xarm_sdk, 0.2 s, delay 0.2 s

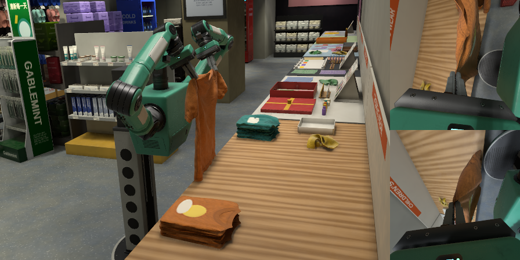R 292 -187 457, 41 34 -85, -90 0 -44, 4. L 294 79 444, 40 -34 -85, -90 0 -43, 3. Base. Camera 844 -1680 727, -34 89 -30, 94 34 -5
right.set_servo_cartesian([292.0, -186.9, 456.6, -152.8, 17.8, -81.1])
right.set_gripper_position(33)
left.set_servo_cartesian([294.4, 79.4, 444.1, -153.3, -18.0, -98.6])
left.set_gripper_position(21)
base.move(0.0, 0.0, 0.0)

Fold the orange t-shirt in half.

right.set_servo_cartesian([286.2, -187.3, 454.9, -152.5, 17.7, -81.2])
right.set_gripper_position(51)
left.set_servo_cartesian([288.5, 78.7, 441.5, -153.2, -17.5, -98.8])
left.set_gripper_position(40)
base.move(0.0, 0.1, 0.0)
